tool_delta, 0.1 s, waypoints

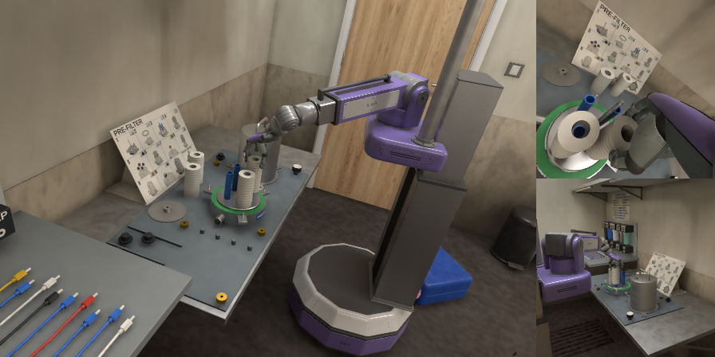R 39 637 1247, 4 100 -1, -73 4 68, 51, tips 15 13 122, 24 78 123, 6 80 123, -8 29 64, -17 31 56. Base. Camera 1555, 7 49 87, 99 -14 0

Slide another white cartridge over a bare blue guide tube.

R501501530500500500485t502530492i498483497m500483496r500500499l500500501 B500500500
